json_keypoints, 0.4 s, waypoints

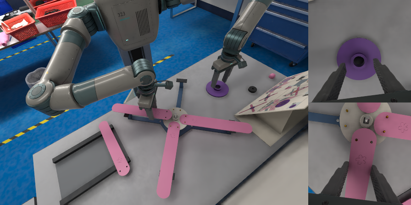R 533 -100 95, 0 0 -100, 81 -59 0, 52. L 501 308 53, -1 0 -100, 7 -100 0, 66. Base. Camera 887 -167 680, -56 13 -82, 39 91 -12
{"right": {"points": [533.0, -99.1, 215.2, 504.0, -78.4, 95.1, 562.0, -120.7, 95.2]}, "left": {"points": [501.7, 308.0, 173.1, 503.7, 264.9, 53.1, 497.9, 350.8, 53.1]}, "base": [0.0, 0.0, 0.000]}

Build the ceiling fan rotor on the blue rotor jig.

{"right": {"points": [532.5, -100.3, 211.4, 507.5, -82.3, 91.4, 557.5, -118.7, 91.5]}, "left": {"points": [501.4, 307.9, 173.4, 503.5, 264.8, 53.4, 497.7, 350.7, 53.3]}}
